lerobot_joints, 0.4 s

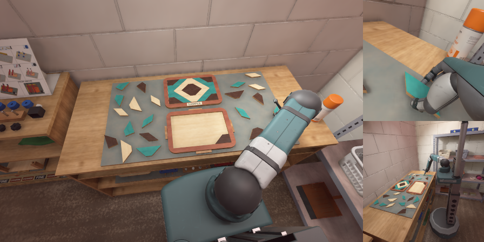R joints 57 78 69 -10 38, 476 -579 28, 42 3 -91, 6 -100 -1, 21, tips 15 23 124, 15 73 125, 6 44 68. Torso joints 814. Base. Head -13 57. Camera 7 158 906, 53 -12 -84, -22 -98 0
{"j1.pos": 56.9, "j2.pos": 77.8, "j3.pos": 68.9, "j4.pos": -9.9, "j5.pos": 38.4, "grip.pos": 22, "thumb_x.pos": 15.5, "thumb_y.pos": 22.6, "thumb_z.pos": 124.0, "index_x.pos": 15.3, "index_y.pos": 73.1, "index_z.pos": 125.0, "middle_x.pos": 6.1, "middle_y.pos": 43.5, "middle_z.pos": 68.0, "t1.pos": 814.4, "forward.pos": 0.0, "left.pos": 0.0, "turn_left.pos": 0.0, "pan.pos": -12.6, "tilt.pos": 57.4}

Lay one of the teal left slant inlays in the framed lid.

{"j1.pos": 56.2, "j2.pos": 78.4, "j3.pos": 63.5, "j4.pos": -0.3, "j5.pos": 22.2, "grip.pos": 7, "thumb_x.pos": 15.6, "thumb_y.pos": 26.1, "thumb_z.pos": 123.9, "index_x.pos": 15.6, "index_y.pos": 69.2, "index_z.pos": 125.1, "middle_x.pos": 6.1, "middle_y.pos": 44.6, "middle_z.pos": 66.0, "t1.pos": 814.3, "forward.pos": 0.0, "left.pos": 0.0, "turn_left.pos": 0.0, "pan.pos": -12.6, "tilt.pos": 57.3}
